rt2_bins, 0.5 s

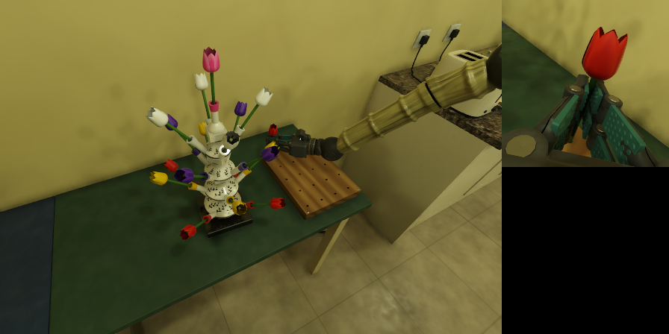R 982 -227 83, 83 52 -20, 52 -85 -2, 5. Base. Camera 438 276 706, 55 -42 -72, -58 -82 3

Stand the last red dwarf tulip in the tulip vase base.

0 128 143 159 170 152 138 255 128 128 128
